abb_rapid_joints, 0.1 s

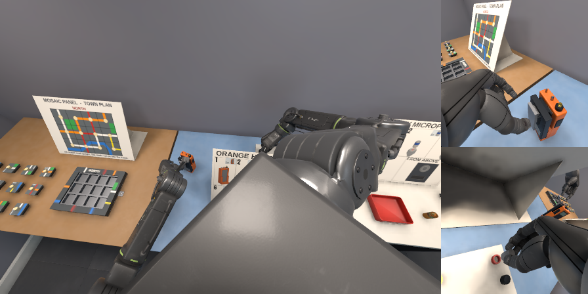R joints -46 62 17 80 -64 66 62, 221 -495 79, 3 1 -100, 24 97 2, 6, tips 13 30 104, 20 48 106, 5 49 105, -9 36 47, -18 35 42. L joints 23 4 -68 95 -15 -71 105, 439 -134 141, 17 -52 -84, -94 -33 2, 26, tips 13 -13 104, 13 -66 105, 5 -36 62, -8 -34 55, -18 -33 50. Torso joints 881. Base. Head -45 57. Camera 101 -53 737, 38 -38 -84, -71 -70 0
T_ROB_R: MoveAbsJ [-46.3,61.8,17.1,80.5,-64.1,65.9,62.2], vmax, fine, tool0;
T_ROB_R: g_MoveTo 6.1;
T_ROB_R: Set_thumb [12.9,29.8,104.4];
T_ROB_R: Set_index [20.0,48.0,105.5];
T_ROB_R: Set_middle [5.3,49.1,105.3];
T_ROB_R: Set_ring [-8.9,35.8,47.2];
T_ROB_R: Set_little [-18.4,35.1,42.4];
T_ROB_L: MoveAbsJ [23.4,4.5,-67.7,95.2,-14.6,-70.9,104.5], vmax, fine, tool0;
T_ROB_L: g_MoveTo 25.7;
T_ROB_L: Set_thumb [13.0,-12.9,104.5];
T_ROB_L: Set_index [13.1,-66.0,105.3];
T_ROB_L: Set_middle [5.4,-36.4,61.9];
T_ROB_L: Set_ring [-8.4,-34.2,55.0];
T_ROB_L: Set_little [-18.0,-32.5,49.9];
Set_torso [880.6];
Set_base [0.0,0.0,0.0];
Set_head [-45.3,57.0];

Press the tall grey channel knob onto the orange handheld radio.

T_ROB_R: MoveAbsJ [-45.8,61.8,18.6,90.4,-63.2,61.5,68.5], vmax, fine, tool0;
T_ROB_R: g_MoveTo 0.0;
T_ROB_R: Set_thumb [14.7,44.4,99.4];
T_ROB_R: Set_index [18.8,41.1,102.4];
T_ROB_R: Set_middle [4.9,41.9,102.1];
T_ROB_R: Set_ring [-9.1,36.0,47.2];
T_ROB_R: Set_little [-17.8,34.4,43.0];
T_ROB_L: MoveAbsJ [23.4,4.5,-67.7,95.1,-14.6,-70.9,104.5], vmax, fine, tool0;
T_ROB_L: g_MoveTo 25.5;
T_ROB_L: Set_thumb [13.0,-12.8,104.5];
T_ROB_L: Set_index [13.1,-66.6,105.2];
T_ROB_L: Set_middle [5.5,-36.3,61.4];
T_ROB_L: Set_ring [-8.4,-34.2,54.6];
T_ROB_L: Set_little [-17.4,-32.5,49.4];
Set_base [0.1,-0.1,0.0];
Set_head [-45.2,57.0];
